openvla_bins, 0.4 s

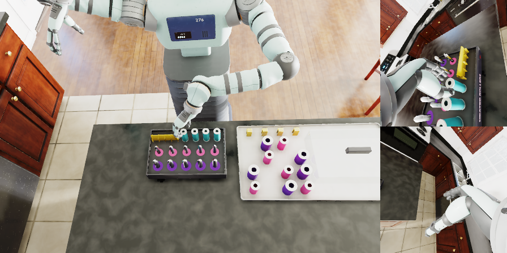R -371 -263 845, 10 47 88, -58 75 -34, 81, tips 13 -10 103, 18 89 104, 3 90 105. L -26 12 1050, 10 47 88, 72 -64 26, 32, tips 12 -17 105, 17 -62 106, 4 -62 105. Base. Camera 1046, -10 -47 -88

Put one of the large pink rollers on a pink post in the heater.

128 128 128 128 128 128 255 128 128 128 128 128 128 128 128 128 177 132 105 127 125 124 130 128 130 128 128 126 128 128 126 128 128 128 128
